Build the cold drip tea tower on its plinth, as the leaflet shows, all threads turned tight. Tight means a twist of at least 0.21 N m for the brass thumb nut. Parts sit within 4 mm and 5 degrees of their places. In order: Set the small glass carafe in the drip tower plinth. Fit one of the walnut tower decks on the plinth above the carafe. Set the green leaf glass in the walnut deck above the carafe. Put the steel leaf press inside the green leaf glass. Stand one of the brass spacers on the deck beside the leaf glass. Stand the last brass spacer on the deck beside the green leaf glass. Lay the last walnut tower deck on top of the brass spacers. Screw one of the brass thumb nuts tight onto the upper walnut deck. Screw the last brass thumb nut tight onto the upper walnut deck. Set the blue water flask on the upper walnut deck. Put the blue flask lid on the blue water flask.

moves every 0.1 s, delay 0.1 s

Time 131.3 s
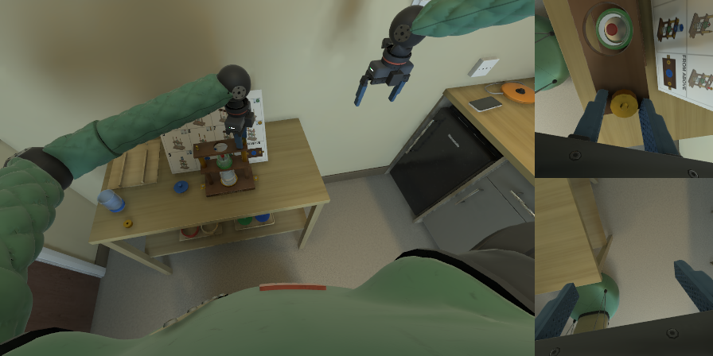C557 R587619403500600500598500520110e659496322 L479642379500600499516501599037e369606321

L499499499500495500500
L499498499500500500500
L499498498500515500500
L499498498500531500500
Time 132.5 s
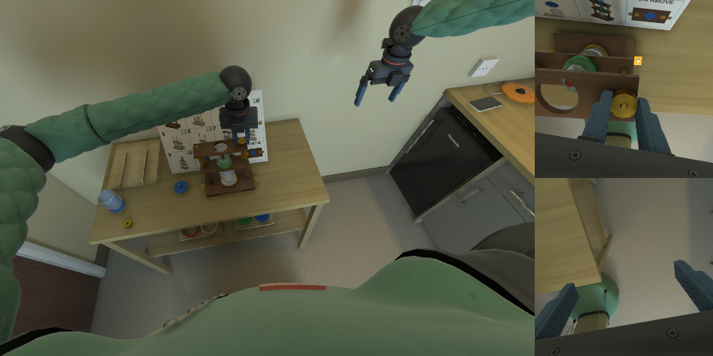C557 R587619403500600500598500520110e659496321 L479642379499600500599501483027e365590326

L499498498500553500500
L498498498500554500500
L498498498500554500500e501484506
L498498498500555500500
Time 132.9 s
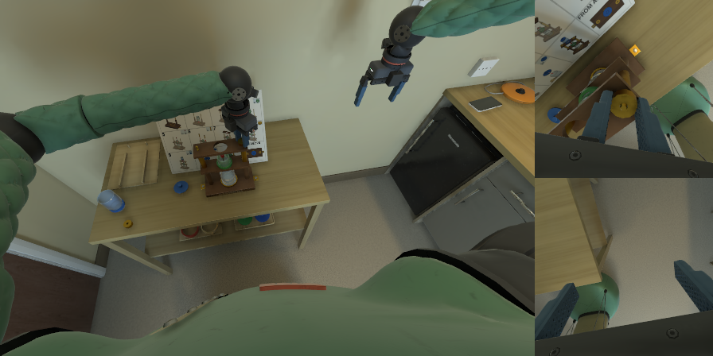C557 R587619403500600500598500520110e659496321 L479642379500600501555501417027e363584327

L498498498500553500500
L498498498500553500500
L498498499500553500500e503486506
L498498499500554500500
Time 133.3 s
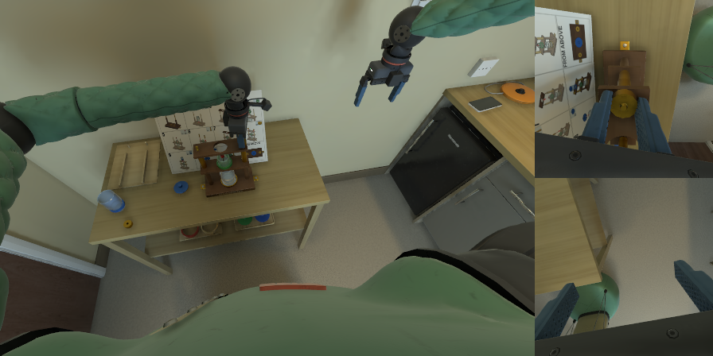C557 R587619403500600500598500520110e659496322 L479642379500600501478501402027e363578329

L498498499500554500500
L498498499500554500500e504487506
L499498499500554500500
L499498499500552500500
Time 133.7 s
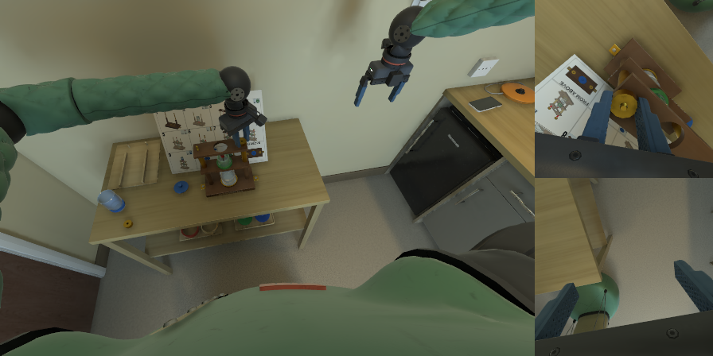C557 R587619403500600500598500520110e659496322 L479642379501600500414501449027e363572330

L499498499500546500500
L499498499501537500500
L499498499501527500500e504494504
L499498499500519500500
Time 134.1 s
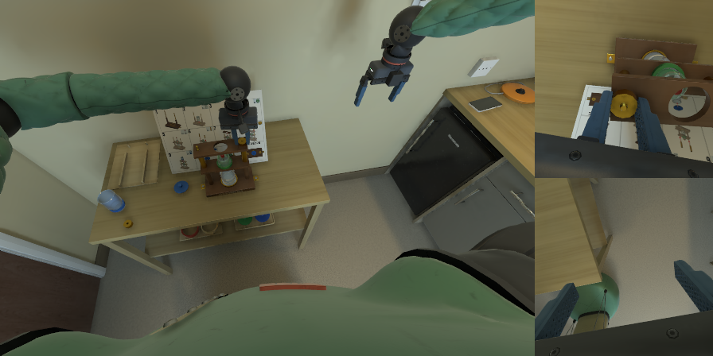C557 R587619403500600500598500520110e659496322 L479642379501600500400501504027e363568331

L499498499500514500500
L499498499500509500500
hold
hold
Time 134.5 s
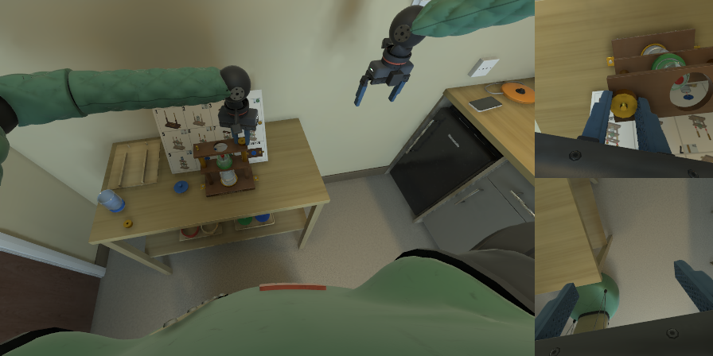C557 R587619403500600500598500520110e659496321 L479642379500600499401501517027e363567331

L499498499501502500516
hold
hold
hold
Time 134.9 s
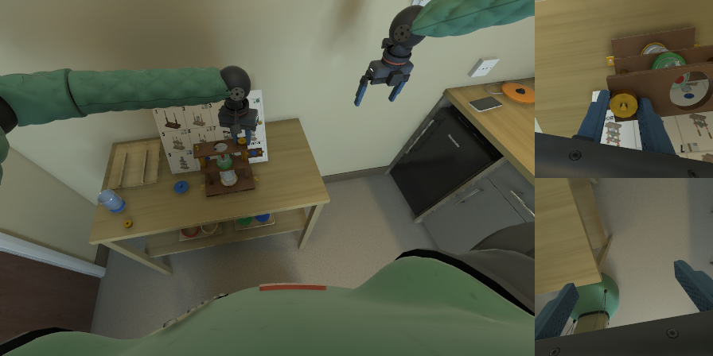C557 R587619403500600500598500520110e659496321 L479642379500600500402500518043e363567331

hold
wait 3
L500499498
hold
hold
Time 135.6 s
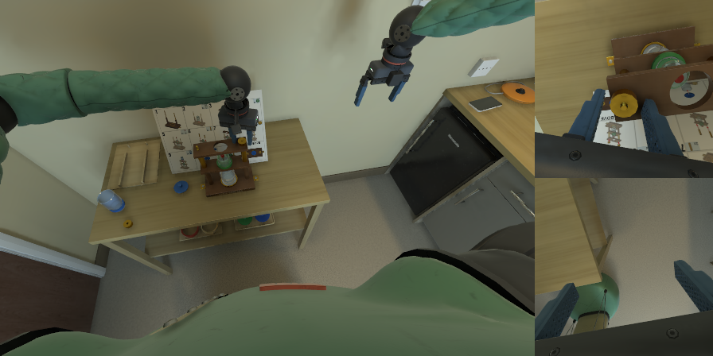C557 R587619403500600500598500520110e659496321 L479642379500600500402500518043e363567331

hold
L499489499
L499479498
L497477495500498500500
L494482492500495500500
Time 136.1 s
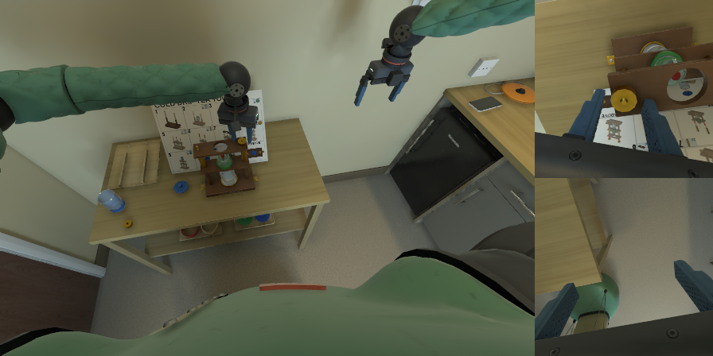C557 R587619403500600500598500520110e659496321 L479637379500600500402500518043e362564331

L490491488500489500500
L486500484500482500500
L481508477500475499500e484508486
L476512472500470499500
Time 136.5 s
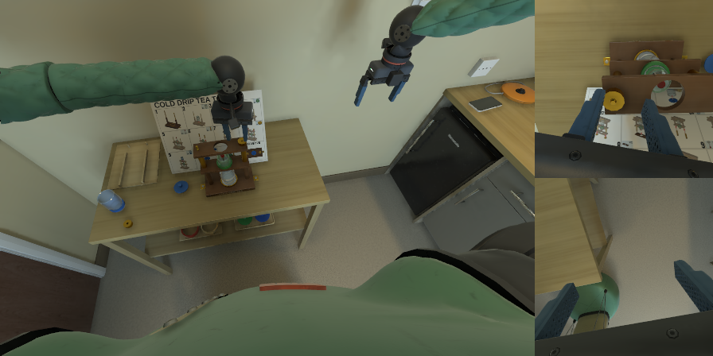C557 R587619403500600500598500520110e659496322 L474634373500600501400500497043e355565326

L474514469499468500500
L474514469499467500500
L474515469500467500500
L473515471500467500500
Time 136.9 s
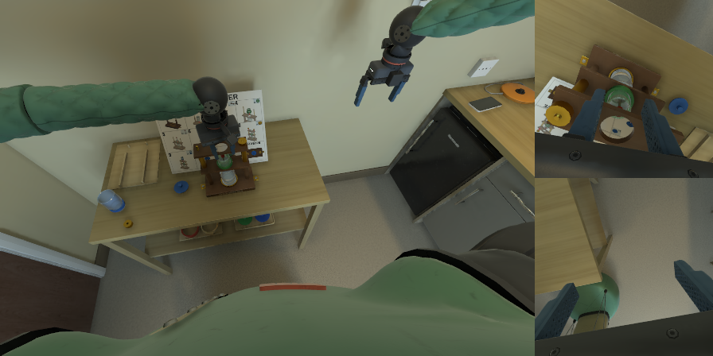C557 R587619403500600500598500520110e660497322 L464641360501600501414501450043e344571314

L472515473500468500500
L471515476499468500500e481511473
L470516478499468500500
L469517480500467500500
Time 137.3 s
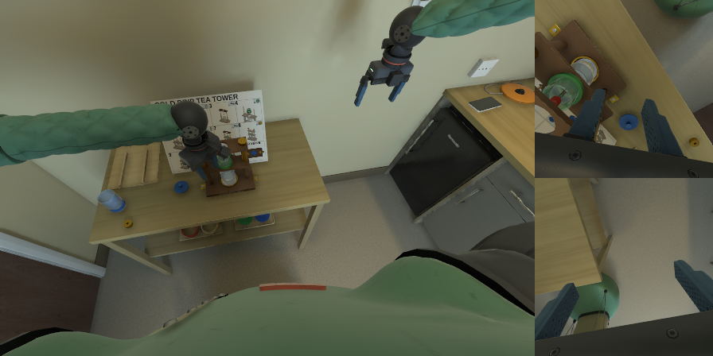C557 R587619403500600500598500520110e660497322 L451648349501600500448501414043e334576300

L467517482500467500500
L467516485500468500505
L466517487500468500500
L464518489500468500500e484503468
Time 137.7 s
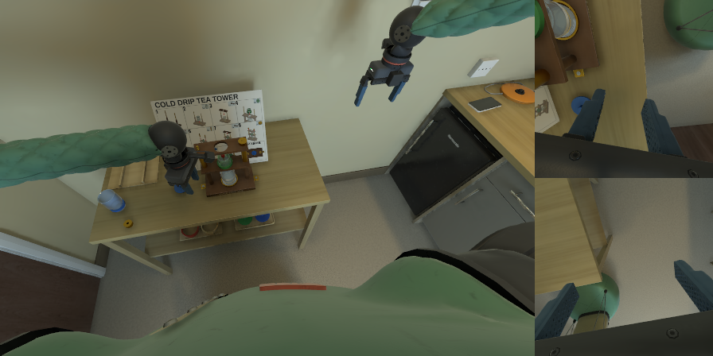C557 R587619403500600500598500520110e660497322 L437656342501600501496501400043e325581284

L463518490500468500500
L462518491500467500500
L462518492500467500500
L463518492500468500500
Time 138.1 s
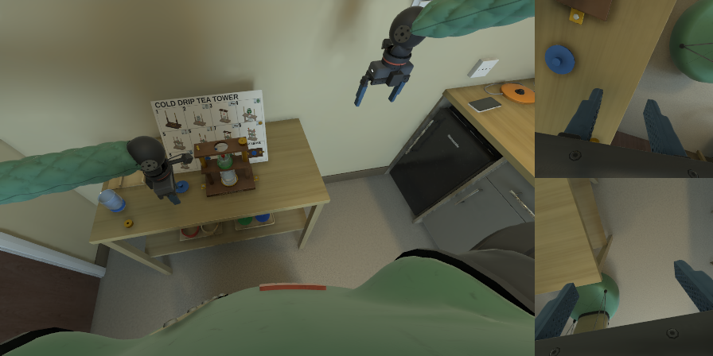C557 R588619403500600500598500520110e660497322 L421665339500600501545501410048e318581268

L462518491500468500500
L463517492500468500500
L463518492500468500500e493497476
L463518492500468500500
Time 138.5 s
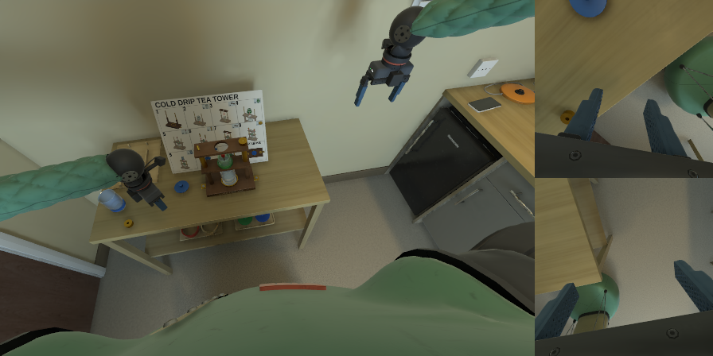C557 R588619404500600500598500520110e660497323 L405673335500600500582500443048e314581254

L462518492500467500500
L463518491500467500500
L463518492500468500500
L463518492500468500500
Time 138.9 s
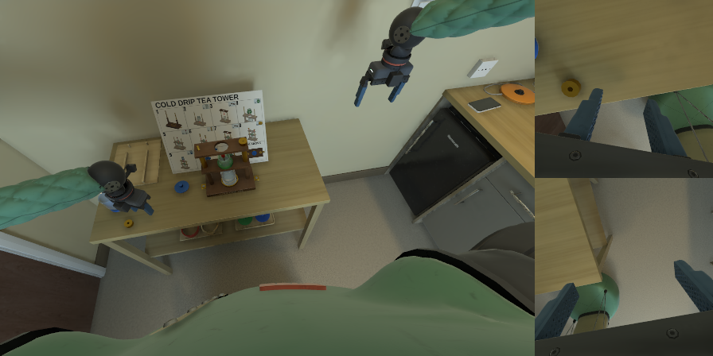C557 R588619404500600500598500520110e660497323 L389682332500600500599500489048e311580242

L463517492500468501500
L467516492500471501500
L475513494501477500500e499499493
L483508496501484500500e499498498
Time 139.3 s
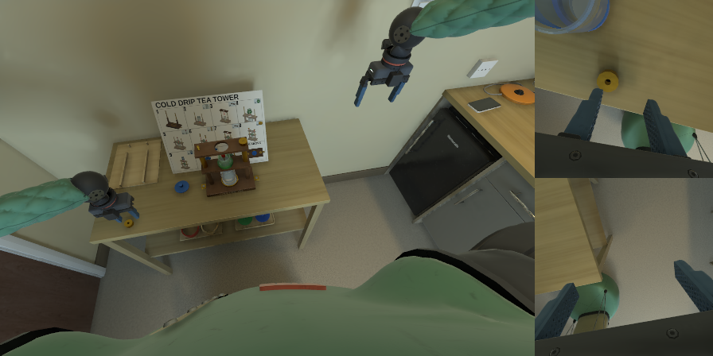C557 R588619404500600500598500520110e660497323 L374690329499600500594501534048e310578235

L491503498500492500500
L497499499500498500500
hold
hold
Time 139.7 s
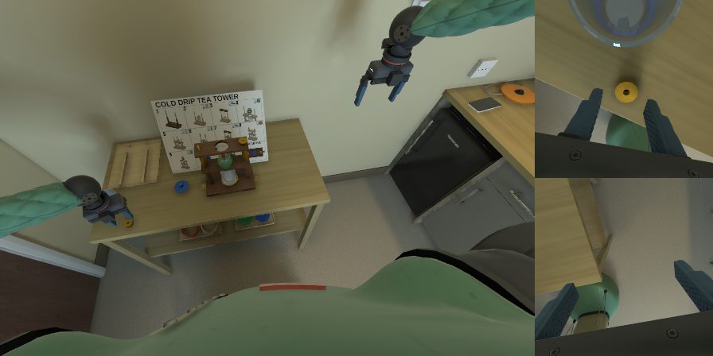C557 R588619404500600500598500520110e660497323 L370691329500600500589500545048e309577234

L501499499
hold
L501499500
L502499500
hold
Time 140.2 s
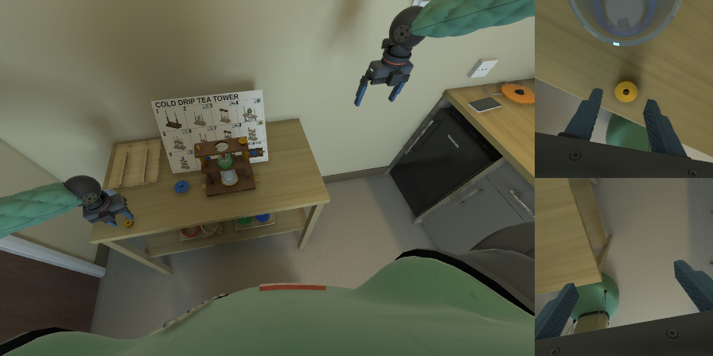C557 R588619404500600500598500520110e660497323 L371691329500600500590500544048e310577235

hold
hold
L501508500
L502517500
L501517500
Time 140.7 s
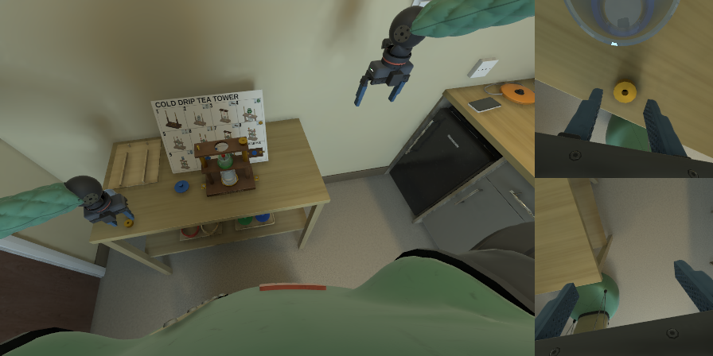C557 R588619404500600500598500520110e660497323 L371694329500600500590500544048e310579236

L501512500
L501507499
L500503499
L500500499
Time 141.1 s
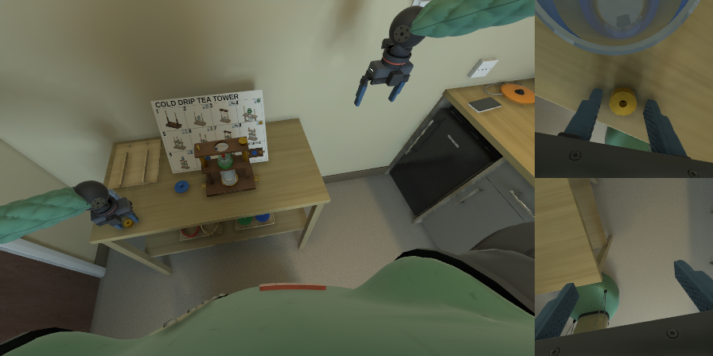C557 R588619404500600500598500520110e660497323 L371700329500600500590500544048e311581237

hold
L500498499500500500460
L500498499500500500460
L500499499500500500460
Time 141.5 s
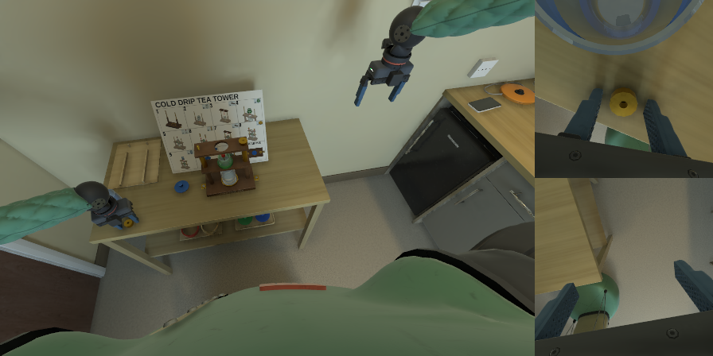C557 R588619404500600500598500520110e660497323 L371700329500600500590500544031e311581237

hold
hold
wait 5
L499488499
L499476499
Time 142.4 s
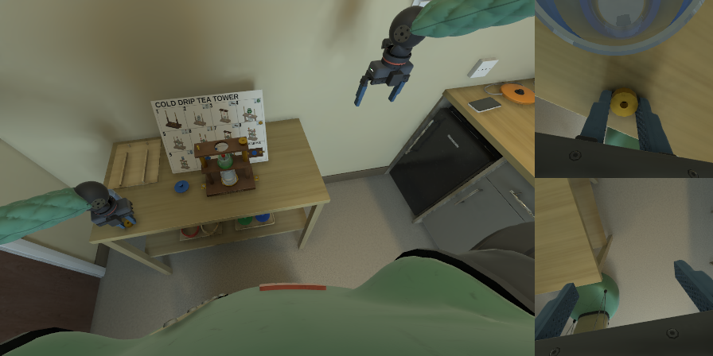C557 R588619404500600500598500520110e660497323 L371698329500600500590500544029e311580236

L500466499
L502460499
L504458502
L509459505500501500500
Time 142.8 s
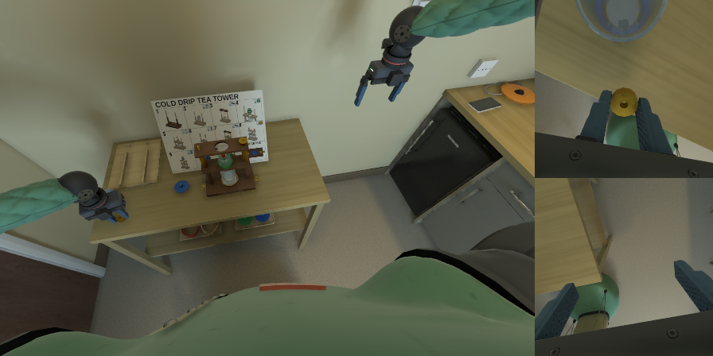C557 R588619404500600500598500520110e660497323 L372681330500600500590500544029e309574232

L517465509500503500500e501496514
L526468515500506500500e503501524
L534471520500508500500e505507532
L537475521500508500500
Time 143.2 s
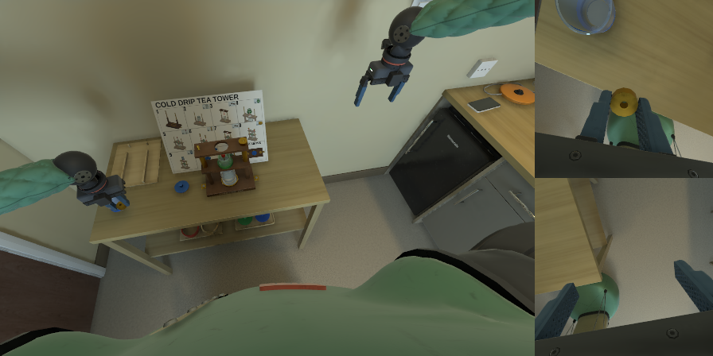C557 R588619404500600500598500520110e660497323 L382668336500600500593500537029e309574240

L540474522500508500500
L541473523500508500500
L540474523500508500500
L539475522500508500500e514506546
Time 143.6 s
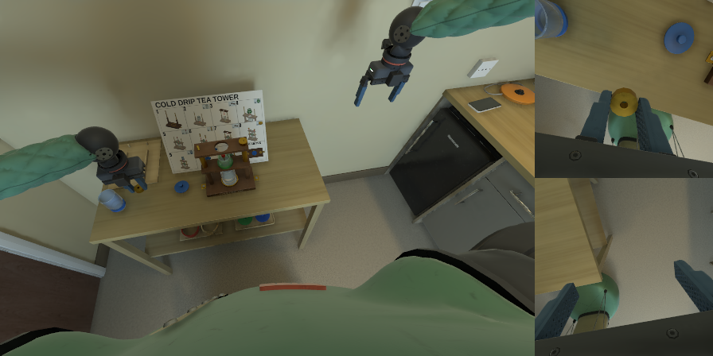C557 R588619404500600500598500520110e660497323 L399657346500600500597500525029e314578256

L539475522500508500500
L540474523500509500500
L539474522500508500500
L538475522500508500500
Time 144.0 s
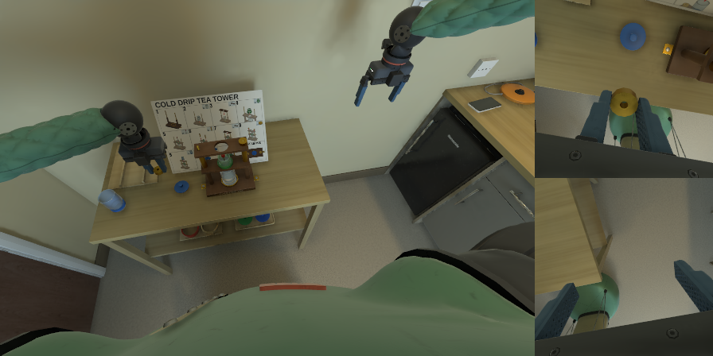C557 R588619403500600500598500520110e660497322 L417646357499600500599501513029e321580276

L539474522500508499500
L539474522501508499500e525499545
L536476521501508500500e525496543
L533479519500507500500e525497539
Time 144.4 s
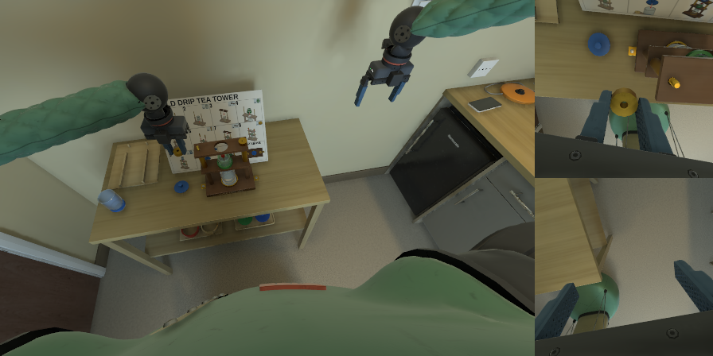C557 R588619403500600500598500520110e660497322 L434635367500600500600500500029e330579294

L526486514500506500500
L517496509500504500500
L509506504
L503511502
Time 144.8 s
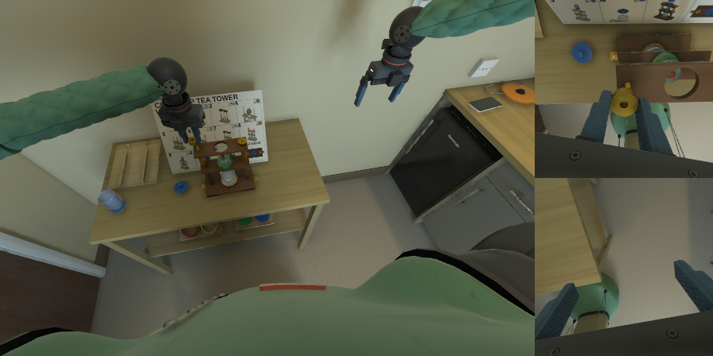C557 R587619403500600500598500520110e660497322 L442633372499600500600501494029e336579303

L500508500
L500502499
hold
hold
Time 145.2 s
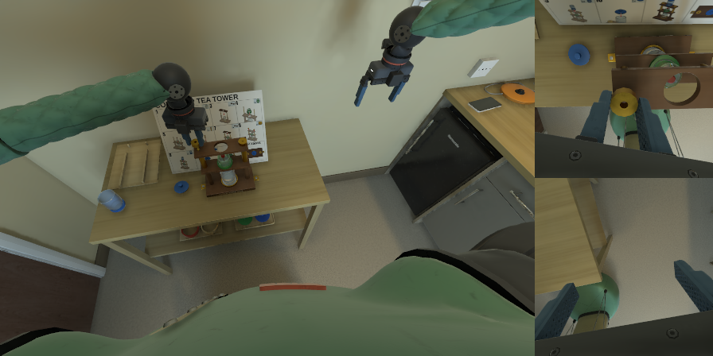C557 R587619403500600500598500520110e660497322 L443636372499600500600501494029e337581303

hold
hold
L498498498
hold
hold
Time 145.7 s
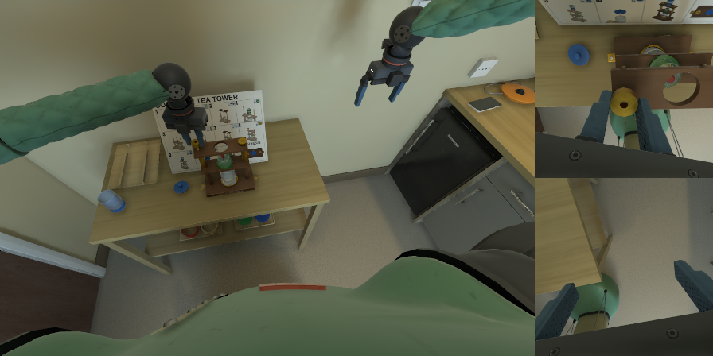C557 R587619403500600500598500520110e660497322 L443636372499600500600501494029e337581302

L499498499
hold
hold
L499500499
L499502499501501499500
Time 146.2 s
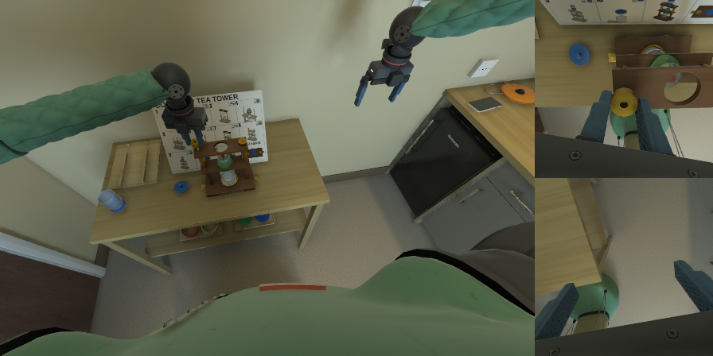C557 R587619403500600500598500520110e660497322 L442636372499600500600501494029e337581303

L500504499
L500505498
L499505498
L499504498
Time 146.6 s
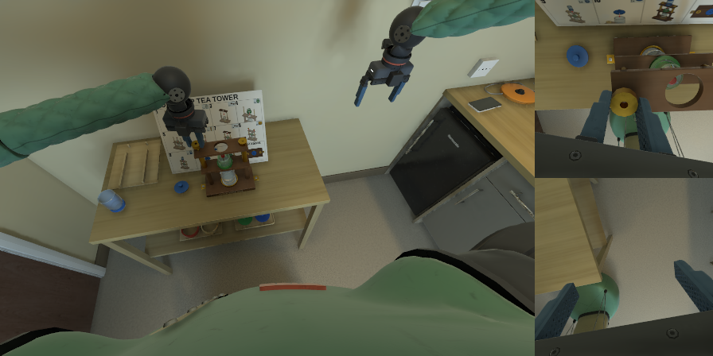C557 R587619403500600500598500520110e660497322 L443638372500600501600500493029e337582302

L499504499
L499504499
L499504499
L499502499
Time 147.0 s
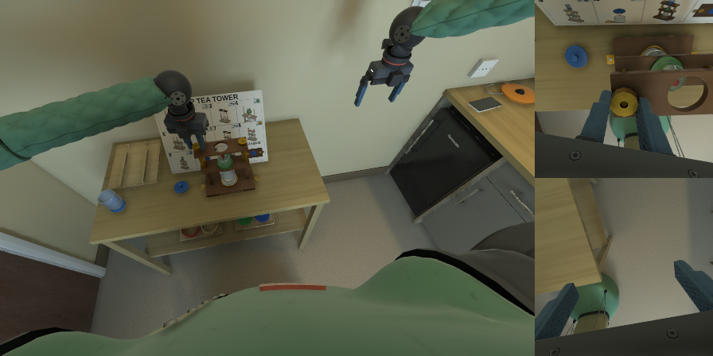C557 R587619403500600500598500520110e660497322 L443641372501600500600499493029e337583301

L499500499
L499499499
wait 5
L498499499500515500500
L498499499500532500500
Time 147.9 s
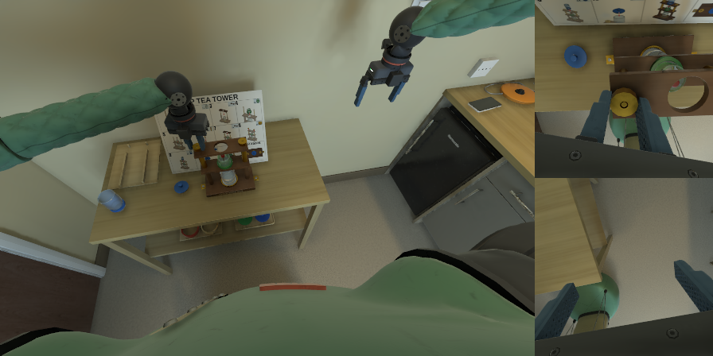C557 R587619403500600500598500520110e660497322 L443641372501600500599500490029e337583302

L498499499500543501500
L499499499500550501500e502490507
L499499499500554500500
L499499499500555500500
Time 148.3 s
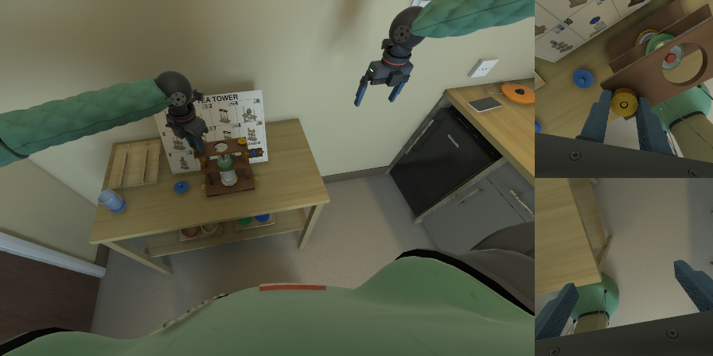C557 R587619403500600500598500520110e660497322 L443641372501600500570500429029e336579303

L499499499501553500500e502490506
L499499499501553500500
L499499499500554500500
L499499499500553500500
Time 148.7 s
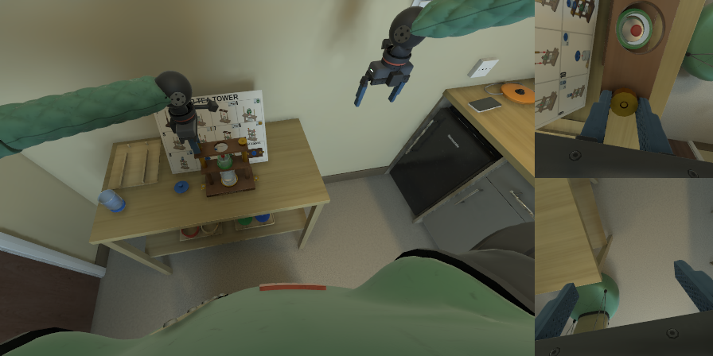C557 R587619403500600500598500520110e660497322 L443641372501600500497500400029e336575304

L499499499501553500500e504491507
L499499499501553500500
L500499499500554500500
L500499499500553500500e504492507
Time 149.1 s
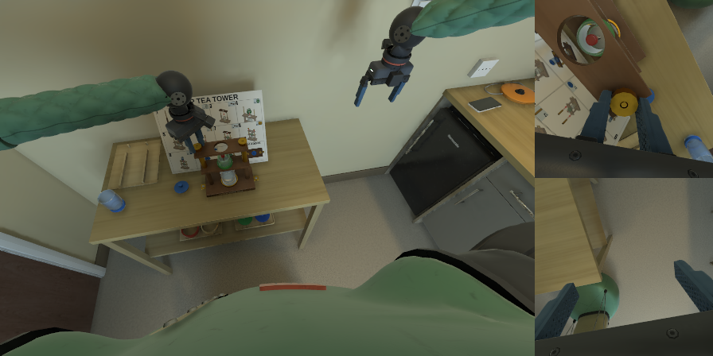C557 R587619403500600500598500520110e660497322 L443641372500600499425500434029e336570305

L500499499501552500500
L500499499500554500500
L499499498500554500500e504494506
L499499498500552500500
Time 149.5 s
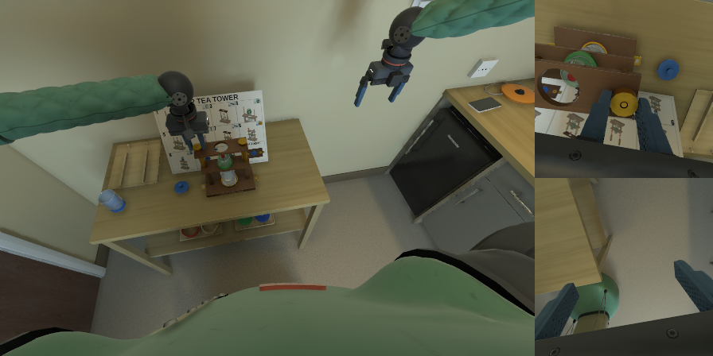C557 R587619403500600500598500520110e660497322 L443641372500600499400500509029e337567307

L499499498500547500500
L499499498500540500500e503494505
L499499498500523500500
hold
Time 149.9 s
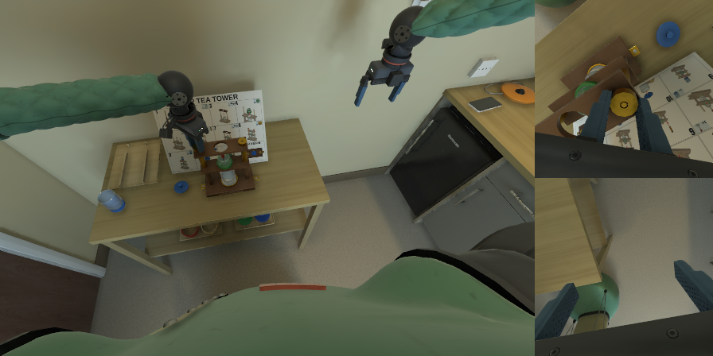C557 R587619403500600500598500520110e660497322 L443641372499600500426500567029e337563307

hold
L499499498500499500510
L499499498500496500508
L499499498500481500500
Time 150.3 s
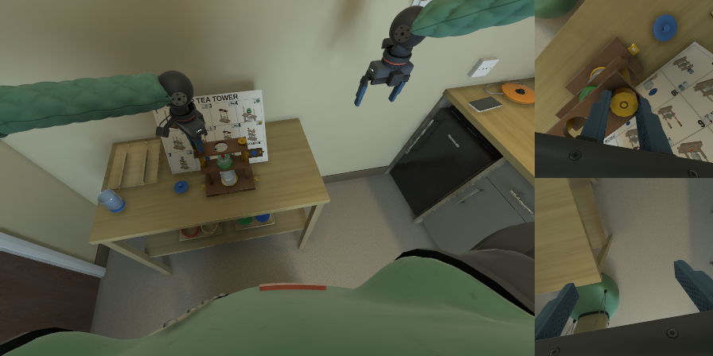C557 R587619403500600500598500520110e660497322 L443641372499600500427500569031e336563307

L499499499500464500500
L499499499500454500500e502509501
L499499499500449500500
L499498499500448500500
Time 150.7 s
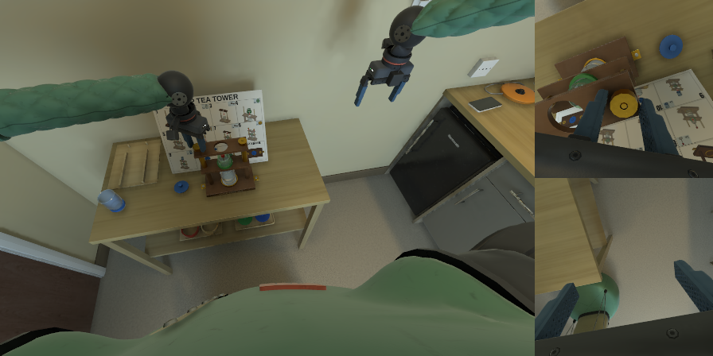C557 R587619403500600500598500520110e660497322 L443641372500600499402500520037e336567306

L500499499500447500500e502509501
L500499499500447500500
L499499499500448500500
L499499498500448500500
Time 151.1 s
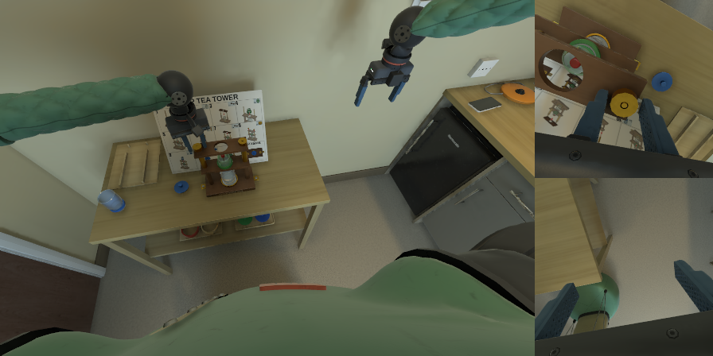C557 R587619403500600500598500520110e660497322 L443641372500600499417500444037e336571305

L500499498501447500500e503509501
L500499499501448500500
L499498499500447500500
L499499499499448500500
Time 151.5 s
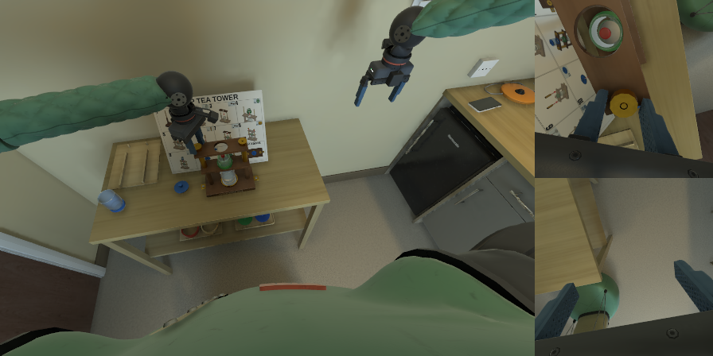C557 R587619403500600500598500520110e660497322 L443641372501600500483500401037e336575304

L499499499500448500500e504511501
L499499499500447500500
L499499499500448500500
L500499498500449500500e504511501
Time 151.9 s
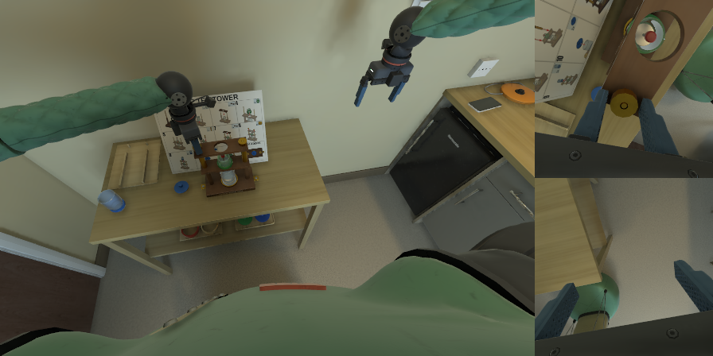C557 R587619403500600500598500520110e660497322 L443641372500600500559500419037e337580303

L500499498500448500500
L499498499500448500500
L499499499500447500500e505512501
L499499499500448500500
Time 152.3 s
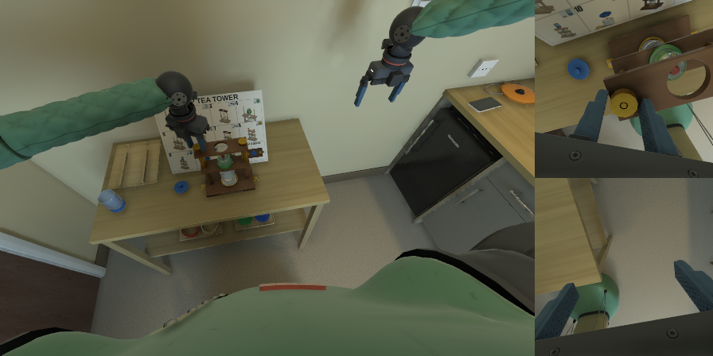C557 R587619403500600500598500520110e660497322 L443641372500600500599500486037e337584302

L499499499500447500500
L499499498500448500500e505513500
L499499499501449500500
L499499499500449500500
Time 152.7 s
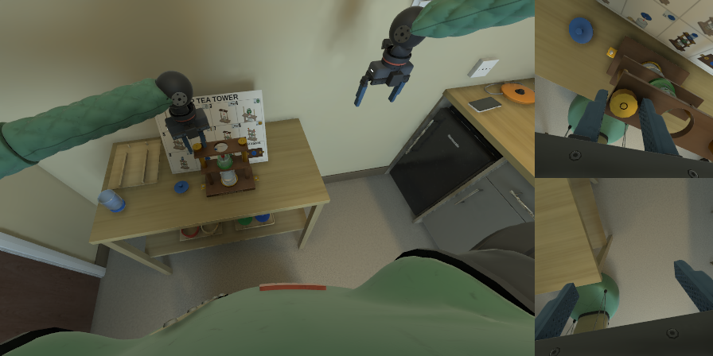C557 R587619403500600500598500520110e660497322 L443641372500600500579500562037e338589300

L499499499500449500500e506513501
L499499498500453500500
L499498499500460500500
L500499499500474500500
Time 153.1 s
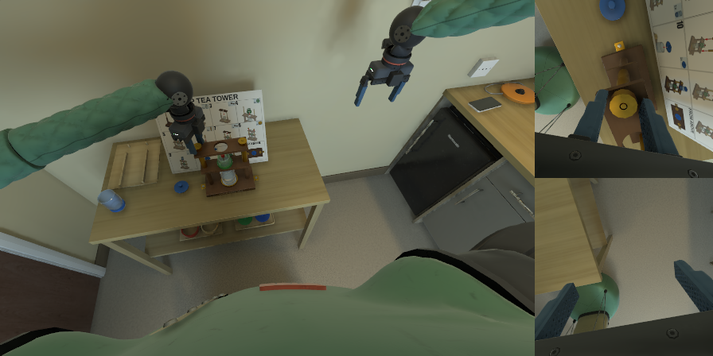C557 R587619403500600500598500520110e660497322 L443641372500600500517500599037e340594299

L500499499501488500463
L499499498501495500500
L499499498500501500500
L499499499500515500500e502495505
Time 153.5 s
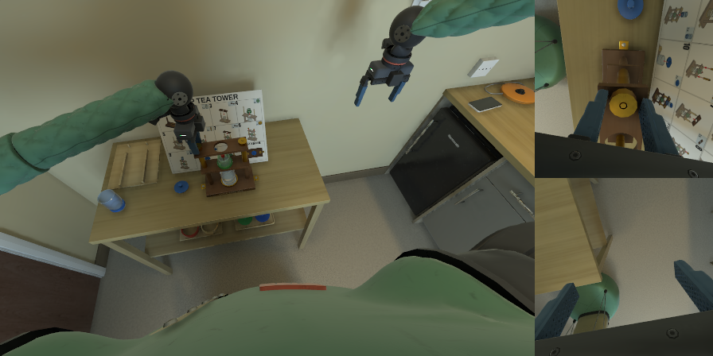C557 R587619403500600500598500520110e660497322 L443641372500600500499500600029e340596299

L500499499500530500500
L500499499500542500500
L500499499500550500500e500487507
L500499499500553500500
